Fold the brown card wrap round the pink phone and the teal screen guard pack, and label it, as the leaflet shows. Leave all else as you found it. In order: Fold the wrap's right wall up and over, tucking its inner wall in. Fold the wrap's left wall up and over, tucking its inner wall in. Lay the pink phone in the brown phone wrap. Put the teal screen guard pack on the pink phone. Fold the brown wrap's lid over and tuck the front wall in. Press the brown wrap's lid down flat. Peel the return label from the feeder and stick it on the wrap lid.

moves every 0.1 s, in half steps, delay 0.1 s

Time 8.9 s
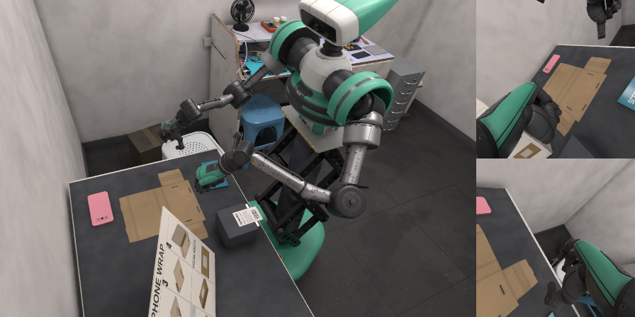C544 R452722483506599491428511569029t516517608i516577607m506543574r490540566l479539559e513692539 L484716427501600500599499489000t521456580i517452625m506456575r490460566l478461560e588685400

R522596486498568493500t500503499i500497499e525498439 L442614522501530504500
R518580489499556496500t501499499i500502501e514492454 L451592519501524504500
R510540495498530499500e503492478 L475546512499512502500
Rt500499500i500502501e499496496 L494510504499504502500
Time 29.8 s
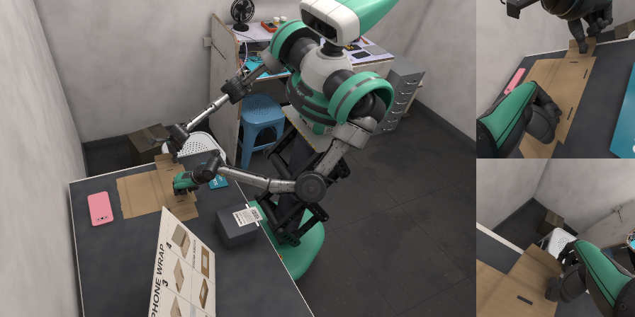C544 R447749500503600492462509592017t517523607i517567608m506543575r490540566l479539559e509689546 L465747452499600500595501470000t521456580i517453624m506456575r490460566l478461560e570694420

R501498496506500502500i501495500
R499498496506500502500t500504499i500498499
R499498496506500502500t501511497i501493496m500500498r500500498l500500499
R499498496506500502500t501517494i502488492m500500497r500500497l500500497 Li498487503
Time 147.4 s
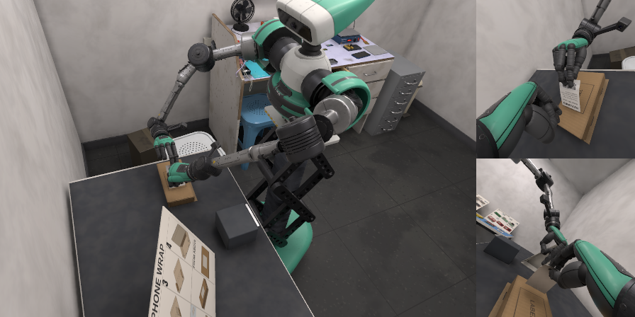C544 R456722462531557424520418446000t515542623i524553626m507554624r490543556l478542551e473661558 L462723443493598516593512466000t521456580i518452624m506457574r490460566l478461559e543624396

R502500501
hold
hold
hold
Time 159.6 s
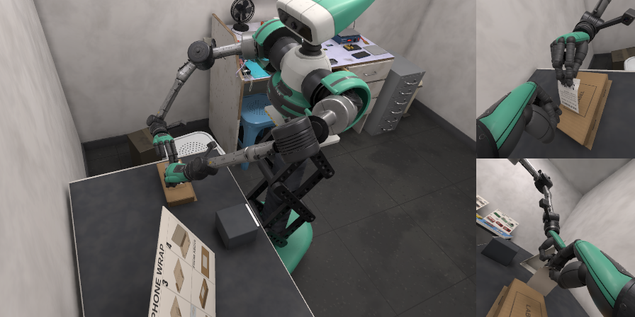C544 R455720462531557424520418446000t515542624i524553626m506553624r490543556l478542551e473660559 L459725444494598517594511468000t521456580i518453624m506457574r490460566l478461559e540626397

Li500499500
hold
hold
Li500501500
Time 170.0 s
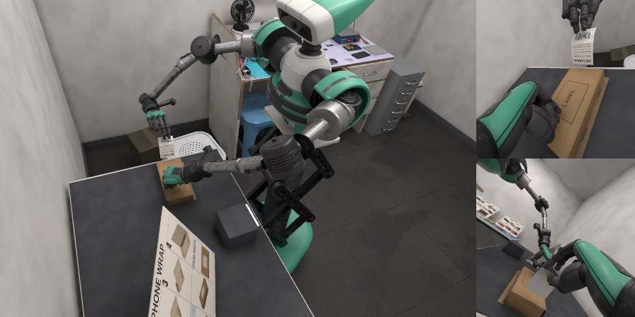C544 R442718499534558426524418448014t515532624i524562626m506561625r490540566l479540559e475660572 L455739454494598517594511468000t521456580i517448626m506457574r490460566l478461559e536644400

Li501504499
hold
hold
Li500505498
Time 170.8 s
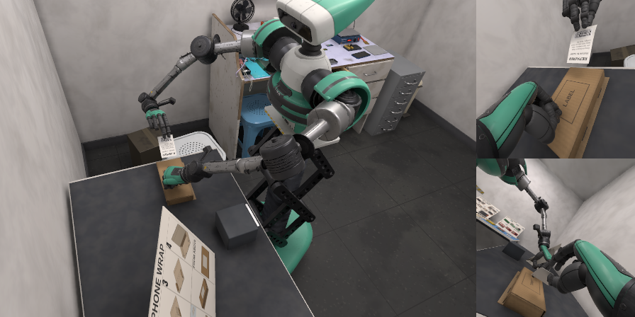C544 R442718499535557426524418448014t515532624i524562626m506561625r490540566l479540559e475660572 L455739454494598517594511468000t521456580i517453624m506457574r490460566l478461559e536644400

hold
Li500502499
hold
Li500503499
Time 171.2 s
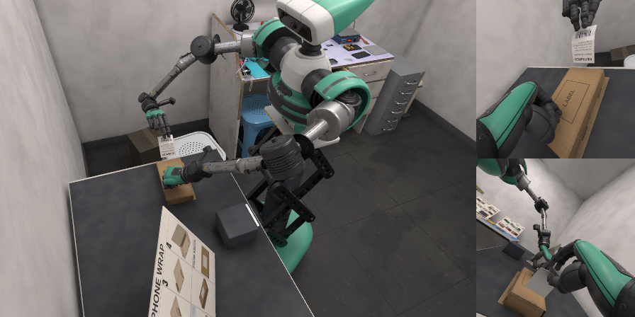C544 R442718499535557426524418448014t515532624i524562626m506561625r490540566l479540559e475660572 L455739454494598517594511468000t521456580i518454624m506457574r490460566l478461559e536644400

Li500503499
hold
Li500499500
hold
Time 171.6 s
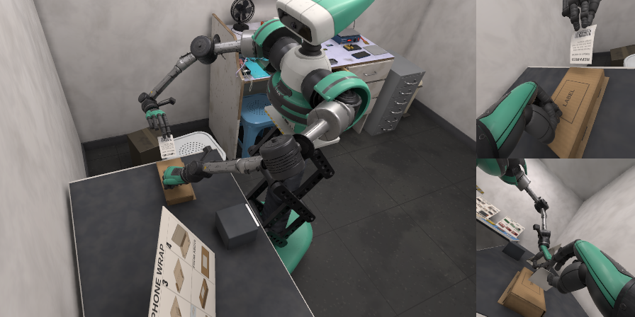C544 R442718499535557426524418448014t515532624i524562626m506561625r490540566l479540559e475660572 L455739454494598517594511468000t521456580i518455623m506457574r490460566l478461559e536644400

hold
Li499498501
Li499497501
Li499498501
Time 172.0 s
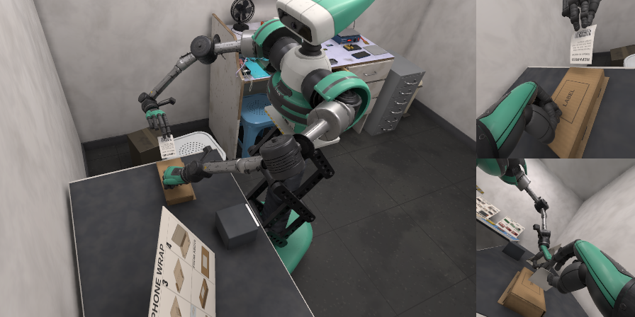C544 R442718499535557426524418448014t515532624i524562626m506561625r490540566l479540559e475660572 L455739454494598517594511468000t521456580i518454624m506457574r490460566l478461559e536644400

hold
hold
Li499497501
R503498491 L501496498
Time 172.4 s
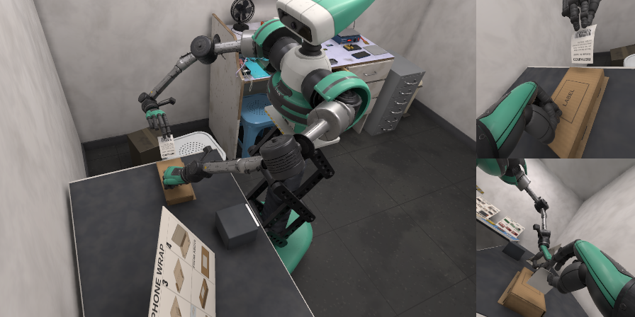C544 R442718499535557426524418448014t515532624i524562626m506561625r490540566l479540559e475660572 L455739454494598517594511468000t521456580i518454624m506457574r490460566l478461559e536644400

R508498471500498500500 L503482492500502500500i499496501
R514498458500496500500 L505466487i500498500
R518498453500496500500 L507456479i500501500
R519498452 L511450474i500498501
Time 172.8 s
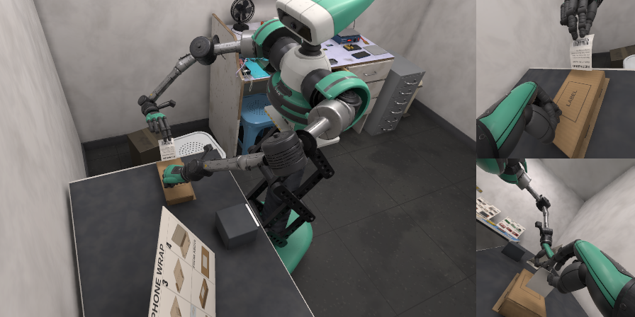C544 R445718492536557427525418448014t515532624i524562626m506561625r490540566l479540559e474660570 L456733451494598516594511467000t521456580i517453624m506457574r490460566l478461559e537637398

R517498451 L510448470i500498501
R518498449e495496479 L509458474
R517500451e495496477 L505478485
R519500452
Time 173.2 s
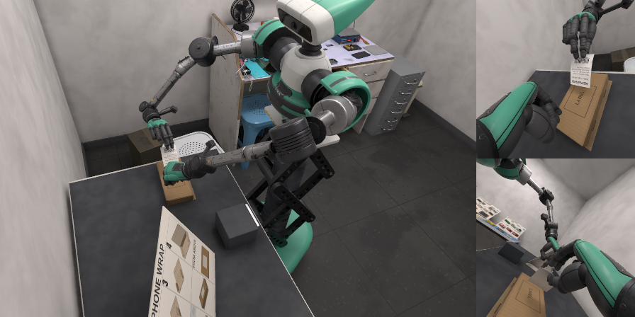C544 R449718481537557427525418448014t515532624i524562626m506561625r490540566l479540559e473659565 L458725446494598517594511467000t521456580i517452625m506457574r490460566l478461559e539626398

R518500453 Li500501500
R516500455
R514500458
R514500465
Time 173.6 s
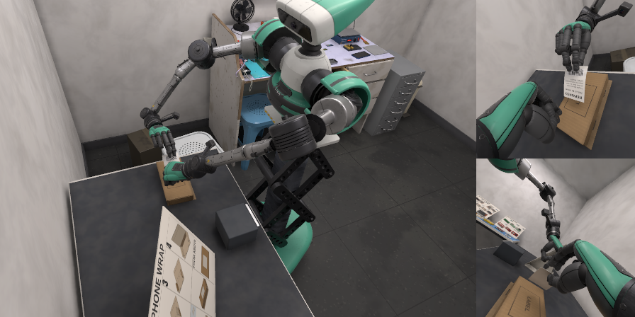C544 R452718471537558427525418448014t515532624i524562626m506561625r490540566l479540559e473660561 L458725446494598517594511467000t521456580i518453624m506457574r490460566l478461559e539626398

R512500472
R510502478t499500500
R509502480
R508500484
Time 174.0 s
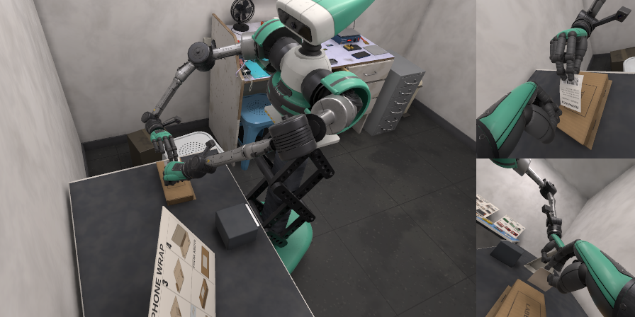C544 R454718466537558427525418448014t514532624i524562626m506561625r490540566l479540559e473661558 L458725446494598516594511467000t521456580i518453624m506457574r490460566l478461559e539626398

R503500492
hold
hold
Rt501500500
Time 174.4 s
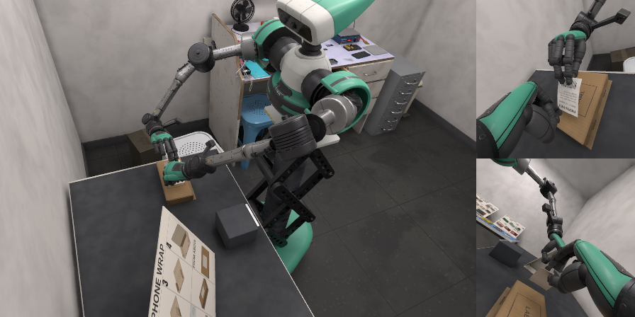C544 R455718465536558427525418448014t514532624i524562626m506561625r490540566l479540559e473661558 L458725446494598517594511467000t521456580i518453624m506457574r490460566l478461559e539626398

hold
hold
hold
hold
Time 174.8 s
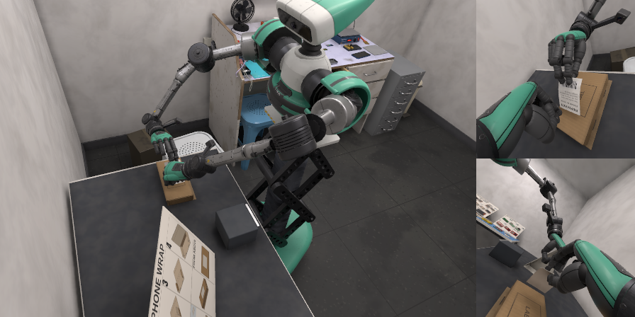C544 R455718465536558427525418448014t515532624i524562626m506561625r490540566l479540559e473661558 L458725446494598517594511467000t521456580i518453624m506457574r490460566l478461559e539626398

hold
hold
hold
hold
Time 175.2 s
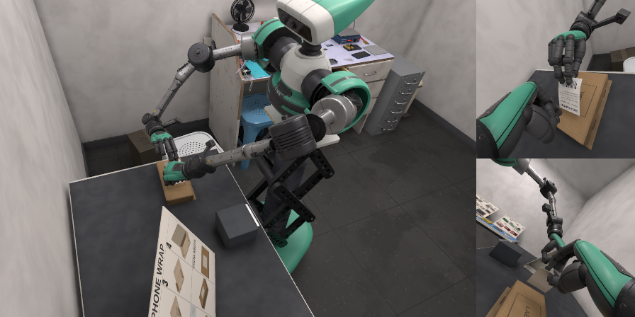C544 R455718465536558427525418448014t515532624i524562626m506561625r490540566l479540559e473661558 L458725446494598517594511467000t521456580i518453624m506457574r490460566l478461559e539626398

hold
hold
R499506502
R499514504
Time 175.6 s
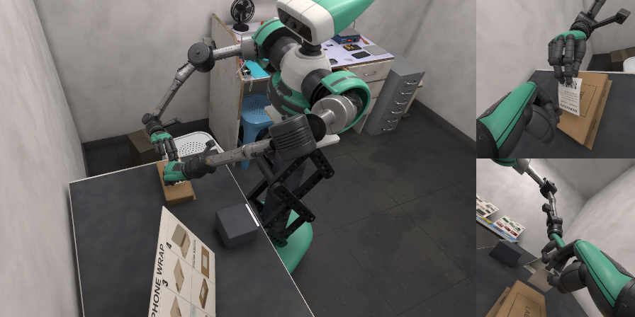C544 R454719465536558427525418448014t515532624i524562626m506561625r490540566l479540559e473662558 L458725446494598517594511467000t521456580i518453624m506457574r490460566l478461559e539626398

R500516506500502500500
R500516506
R498516506
R498516506500502500500
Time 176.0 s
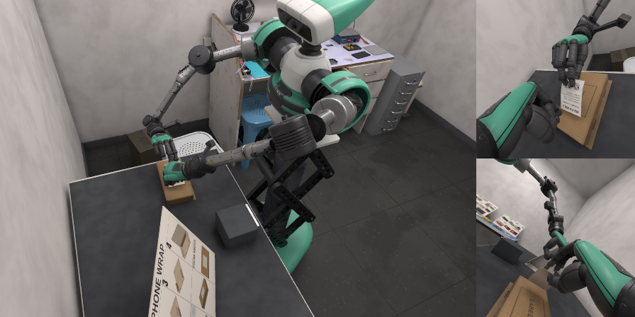C544 R454722466536557426525418448014t515532624i524562626m506561625r490540566l479540559e474663558 L458725446494598517594511467000t521456580i518453624m506457574r490460566l478461559e539626398

R497514508
R497514508
R499514508
R499514510
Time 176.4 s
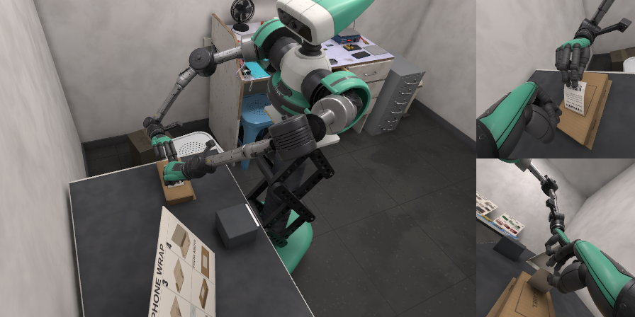C544 R454726468535557426524418448014t515532624i524562626m506561625r490540566l479540559e475666557 L458725446494598517594511467000t521456580i518453624m506457574r490460566l478461559e539626398

R497514509
R495514509
R497514509
R499514510
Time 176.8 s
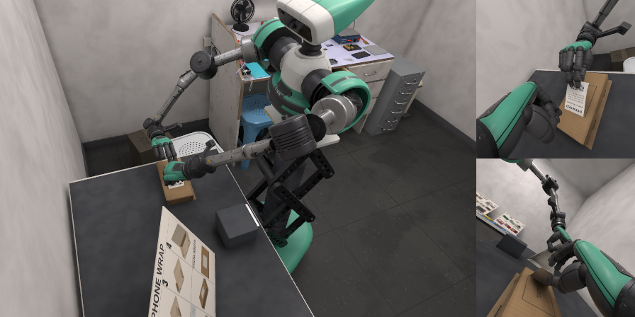C544 R453729470535557426524418448014t515532624i524562626m506561625r490540566l479540559e476669555 L458725446494598517594511467000t521456580i518453624m506457574r490460566l478461559e539626398

R497514509
R497514509
R497514509
R497512508
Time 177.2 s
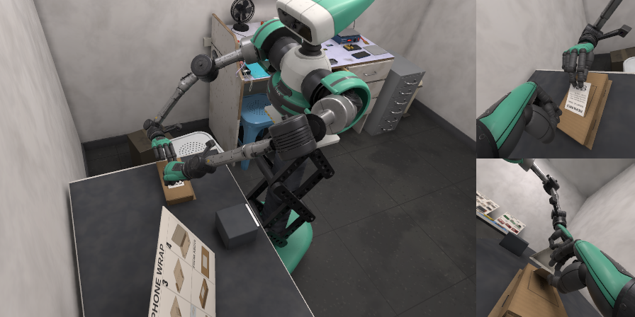C544 R452732472535557426524418448014t515532624i524562626m506561625r490540566l479540559e477672554 L458725446494598517594511467000t521456580i518453624m506457574r490460566l478461559e539626398

hold
R499502502
R500500500
hold
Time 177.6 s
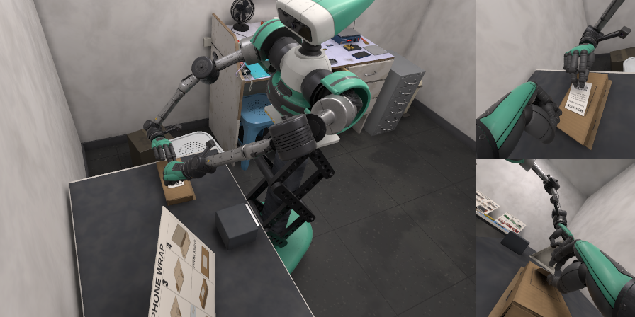C544 R452733472535557426524418448014t515532624i524562626m506561625r490540566l479540559e478672553 L458725446494598517594511467000t521456580i518453624m506457574r490460566l478461559e539626398

L499502504
R499500502 L492516516504500501500
L485532526508500503500
R499502502 L482538528509500503500
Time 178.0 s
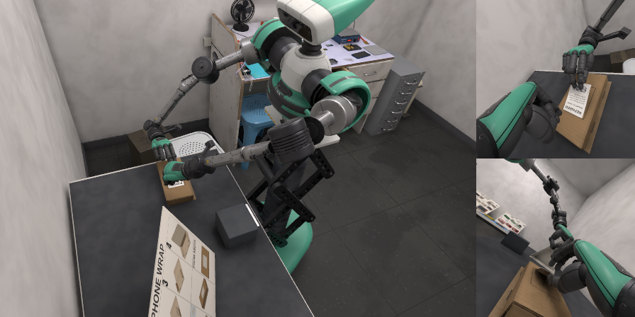C544 R452733472535557426524418448014t515532624i524562626m506561625r490540566l479540559e478673553 L456728449494598519594512467000t521456580i518453624m506457574r490460566l478461559e538632398

R499502502 L485536526508500503500
L488534523505500504500
L492530518505500504500
L495518507
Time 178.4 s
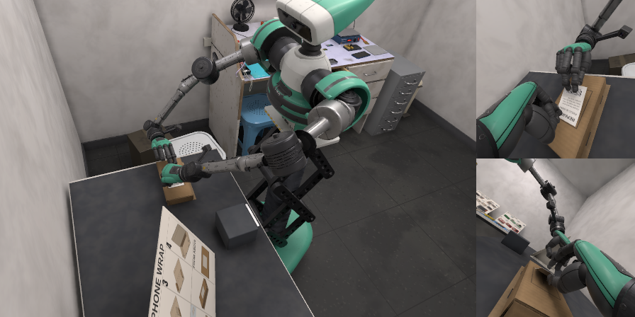C544 R452734473535557426524418448014t515532624i524562626m506561625r490540566l479540559e478673553 L453736454492597524593516467000t521456580i518453624m506457574r490460566l478461559e536643399

hold
hold
hold
L502506501
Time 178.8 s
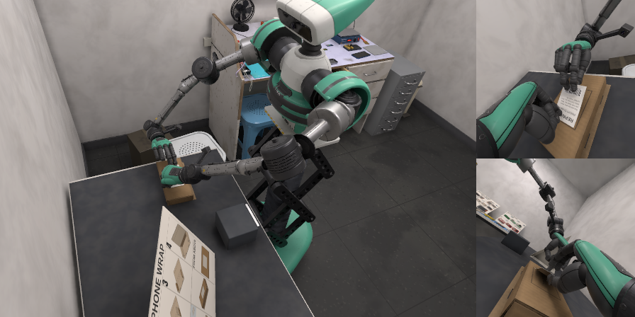C544 R452734473535557426524418448014t515532624i524562626m506561625r490540566l479540559e478673553 L453737455492597524593516468000t521456580i518453624m506457574r490460566l478461559e537644399

Rt499500500 L502510501
R500500500 L501512498
L501512498
L500508500
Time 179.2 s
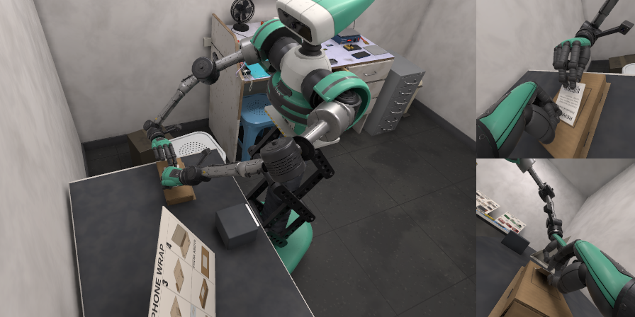C544 R452734473535557426524418448014t514532624i524562626m506561625r490540566l479540559e478673553 L453739454492597524593516468000t521456580i518454624m506457574r490460566l478461559e537646399

hold
Rt501500500 L500496500i499498501
L504488501i499497501
L519488507
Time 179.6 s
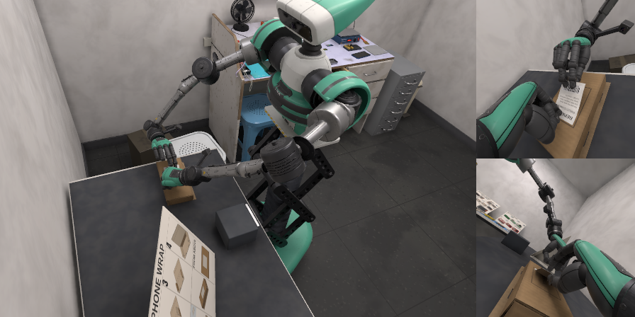C544 R452734473535557426524418448014t515532624i524562626m506561625r490540566l479540559e478673553 L453738455492597524593516468000t521456580i517452625m506457574r490460566l478461559e537645399

L532494511i500499500
L525506508i500501500
L509512503
L500502500
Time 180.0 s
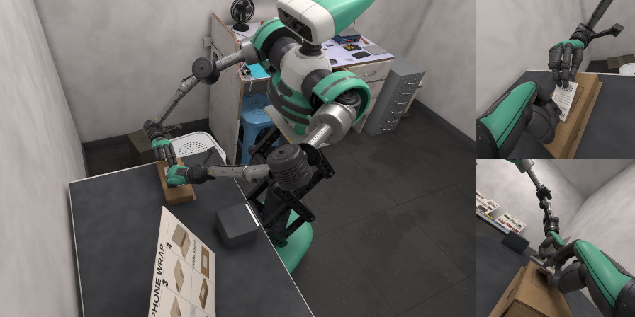C544 R452734473535557426524418448014t515532624i524562626m506561625r490540566l479540559e478673553 L458739456492597524593516468000t521456580i517452625m506457574r490460566l478461559e541649396

L496490499
L483490494
L468496489
L458500486
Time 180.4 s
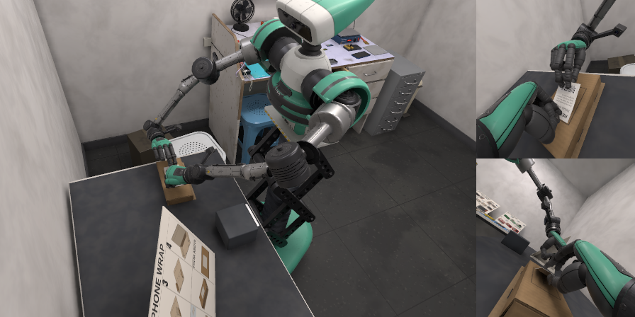C544 R452734473535557426524418448014t515532624i524562626m506561625r490540566l479540559e478673553 L455738455492597524593516468000t521456580i517452625m506457574r490460566l478461559e538646398

L458502486
R500500500 L474508491
R501502498 L491512495
L501504498
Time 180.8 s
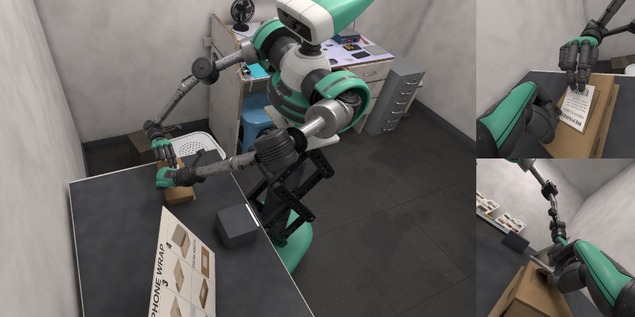C544 R451734473535557426524418448014t515532624i524562626m506561625r490540566l479540559e478673553 L448739453492597525593516467000t521456580i517453624m506457574r490460566l478461559e532642404

R503502499 L504490501
R503502499 L507486511508500503500
R501502498 L512488521517500506500
L514494526523500508500
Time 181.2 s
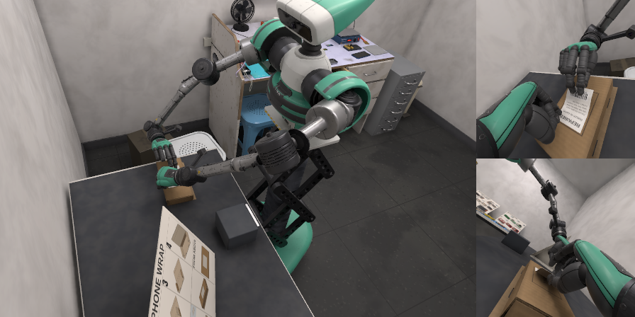C544 R452734472535557426524418448014t515532624i524562626m506561625r490540566l479540559e478674552 L450737455490595530593520469000t521456580i517452624m506457574r490460566l478461559e535645401

L513496524522500510500
L510504514
Rt499500500 L505512504506500502500
L499516502
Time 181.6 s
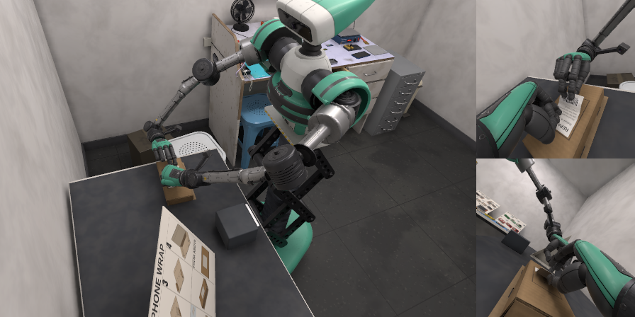C544 R452734472535557426524418448014t515532624i524562626m506561625r490540566l479540559e478674552 L452738459486591540592527471000t521456580i517452624m506457574r490460566l478461559e539652398

L499516502
L500510500
hold
hold
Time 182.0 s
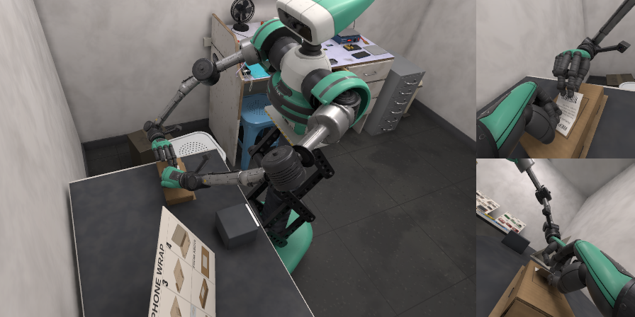C544 R452734472535557426524418448014t514532624i524562626m506561625r490540566l479540559e478674552 L452739459486590540592527471000t521456580i517453624m506457574r490460566l478461559e539653399

Rt500501500 L501506498
L501510498
R500500500502500501500 L501512498
R501500498513500506500t501500500 L503514499
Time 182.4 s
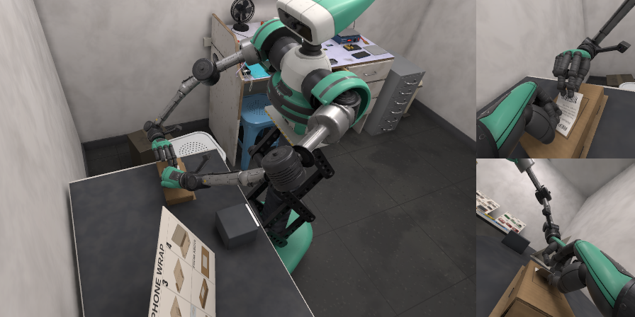C544 R452734472535558426524418448013t514533624i524562626m506561625r490540566l479540559e478673552 L451739459486590541592527471000t521456580i517454624m506457574r490460566l478461559e539654399

R499500496525500513500e474446527
R499498496531500515500
R501498498531500515500e479446529
R501498498529500514500
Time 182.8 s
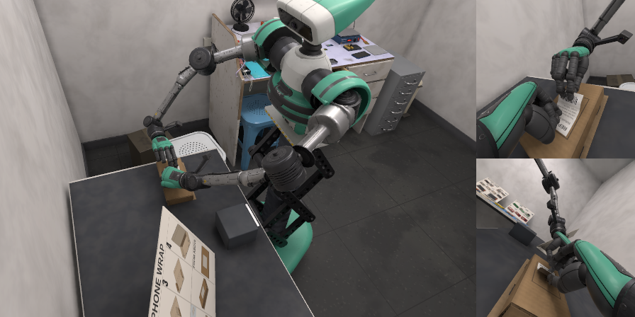C544 R452735472528575440532434432014t515533624i524562626m506561625r490540566l479540559e474662558 L451739459486590541592528471000t521456580i517454624m506457574r490460566l478461559e539654399

R499498497527500514500 Li500498501
R497500501520500509500e494474513
R497500503511500506500 Li499497501
R495500507508500503500 Li499497501
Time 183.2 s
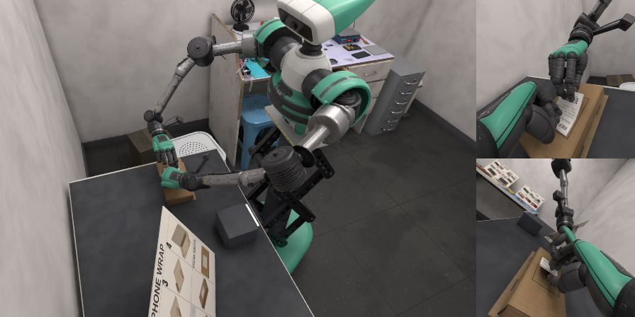C544 R452736473522585452536447423014t515533624i524562626m506561625r490540566l479540559e472656561 L452739459486590541592528471000t521456580i518453624m506457574r490460566l478461559e539654399

R494498506508500503500
R496500505509500503500 Li499497501
R496502505507500505500 Li499496501
R497500503503500503500
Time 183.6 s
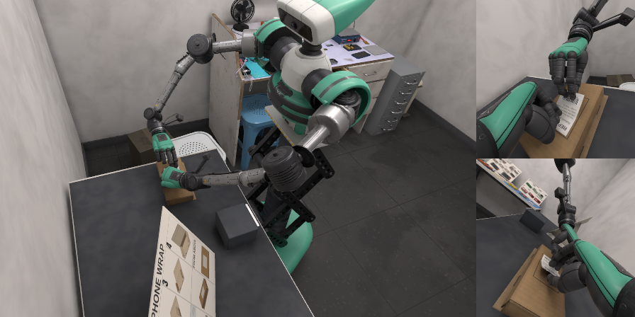C544 R451735474520588457538452420014t515533624i524562626m506561625r490540566l479540559e471653562 L452739459486590541592528471000t521456580i517453624m506457574r490460566l478461559e539654399

R497500501502500501500
R498500499 L501512498i499495501
hold
hold
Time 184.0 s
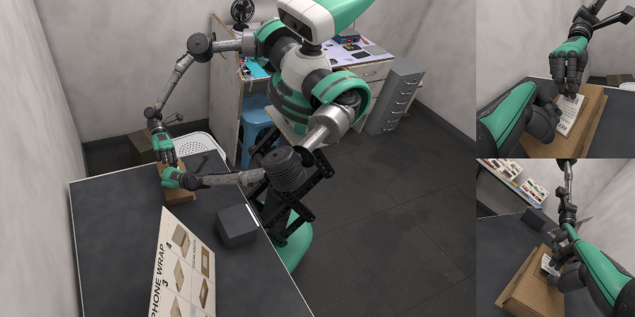C544 R451736475519588458538453420014t515533624i524562626m506561625r490540566l479540559e471653562 L451740459486590541592528471000t521456580i517454624m506457574r490460566l478461559e539654399

Li499494502
hold
R499502497
Li499494502
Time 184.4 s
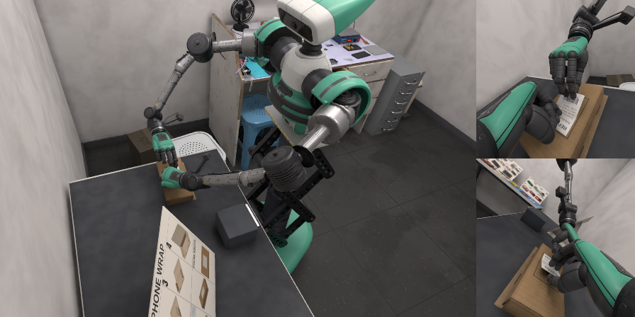C544 R451736474519588458538453420014t515533624i524562626m506561625r490540566l479540559e471653562 L452739459486590541592528471000t521456580i517453624m506457574r490460566l478461559e539654399

hold
hold
R496500505 Li499494502
R492498510
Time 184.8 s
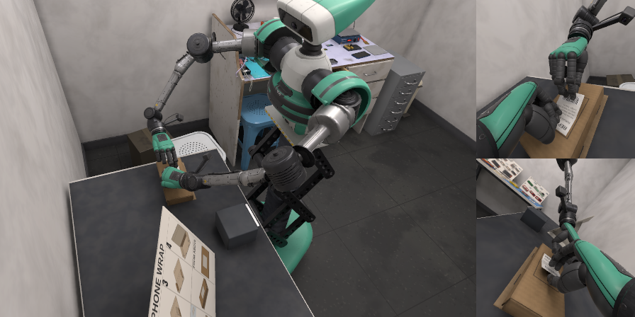C544 R451736475520588458538453420014t515533624i524562626m506561625r490540566l479540559e471653562 L452739459486590541592528471000t521456580i517453624m506457574r490460566l478461559e539654399

R492498512
R494500513e502506513 Li498493502
R494500513e503508516
R494500513e502506511
